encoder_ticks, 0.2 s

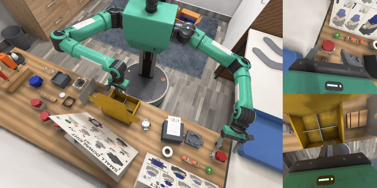R joints 100 27 -91 105 -86 91 87, 551 -59 136, 9 -3 -100, -16 -99 1, 16. L joints 66 71 -56 81 -103 59 6, 710 600 119, 65 -2 -76, -3 -100 0, 77. Torso joints 512. Base. Camera 965 154 964, -47 -8 -88, -26 97 5
3188,2354,1007,3241,1068,3083,3040,16,2800,2860,1405,2969,876,2717,2112,77,512,0,0,2048

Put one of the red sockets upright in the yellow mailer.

3212,2434,1012,3301,1049,3097,3026,19,2800,2860,1405,2968,876,2717,2112,77,512,0,0,2048
